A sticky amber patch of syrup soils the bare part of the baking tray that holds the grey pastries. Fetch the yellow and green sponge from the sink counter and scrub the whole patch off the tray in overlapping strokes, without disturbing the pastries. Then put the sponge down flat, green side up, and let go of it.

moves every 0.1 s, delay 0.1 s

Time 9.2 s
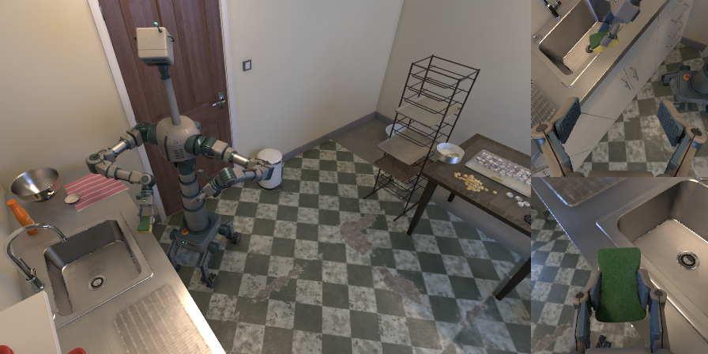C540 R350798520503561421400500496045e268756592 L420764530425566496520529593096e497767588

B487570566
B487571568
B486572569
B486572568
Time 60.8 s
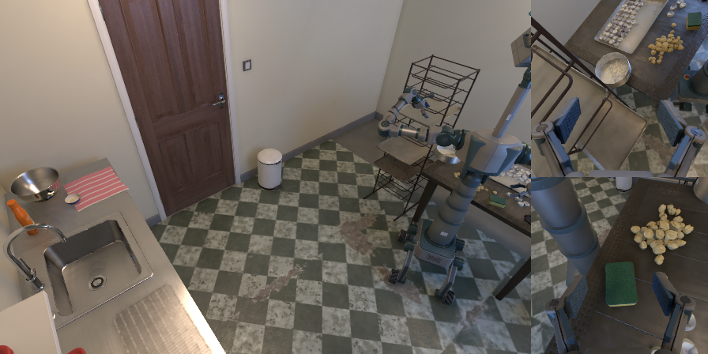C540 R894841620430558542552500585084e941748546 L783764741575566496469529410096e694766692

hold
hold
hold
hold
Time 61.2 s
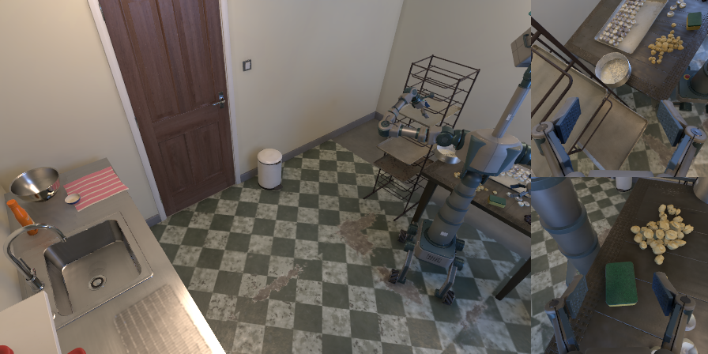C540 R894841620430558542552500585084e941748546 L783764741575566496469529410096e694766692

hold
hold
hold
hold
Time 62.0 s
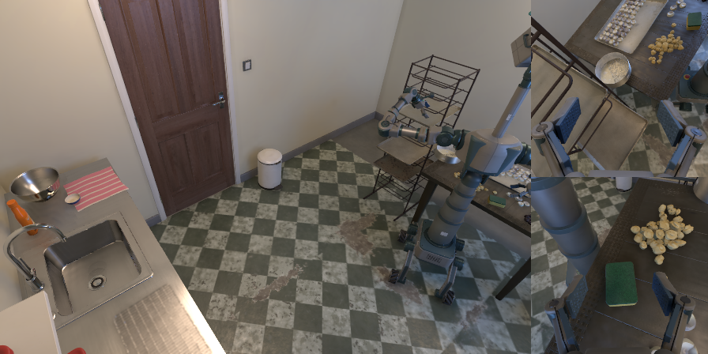C540 R894841620430558542552500585084e941748546 L783764741575566496469529410096e694766692

hold
hold
hold
hold
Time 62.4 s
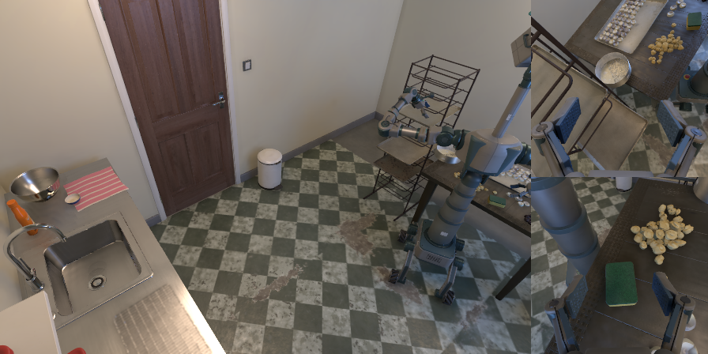C540 R894841620430558542552500585084e941748546 L783764741575566496469529410096e694766692

hold
hold
hold
hold
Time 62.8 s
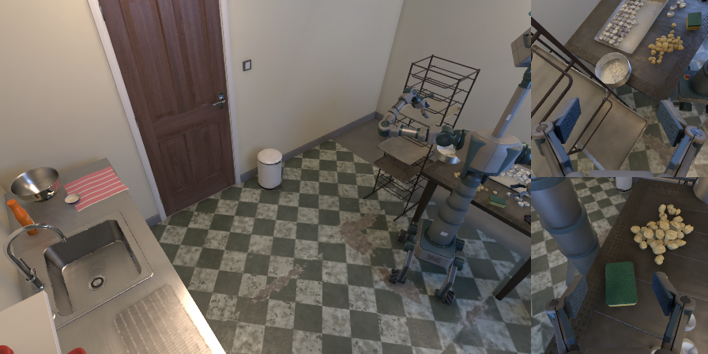C540 R894841620430558542552500585084e941748546 L783764741575566496469529410096e694766692

done
